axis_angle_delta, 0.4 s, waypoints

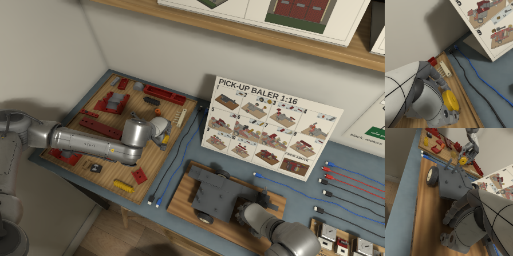R 488 -79 36, 1 -1 -100, 29 96 -1, 19, tips 16 32 133, 24 66 134, 6 68 134, -11 71 131. L 564 349 48, 0 1 -100, -97 -25 0, 25, tips 14 -22 134, 17 -79 135, 7 -47 76, -11 -43 68. Base. Camera 274 -42 852, 42 35 -84, 61 -79 -2

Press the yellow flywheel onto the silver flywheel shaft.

right position: -0.1 -0.1 -1.9; rotation: 0.93 0.36 -0.05 0.6; gripper: 0.3; thumb: 0.0 0.5 0.0; index: 0.0 0.2 0.1; middle: 0.0 0.1 0.1; ring: 0.0 0.0 0.0
left position: 1.5 -7.9 3.0; rotation: 0.00 0.00 -1.00 16.8; gripper: 0.9; thumb: 0.5 -4.4 -1.7; index: 0.6 4.3 -1.8; middle: 0.0 0.0 -0.5; ring: 0.0 -0.1 -0.5
base: 0.0 0.0 0.0
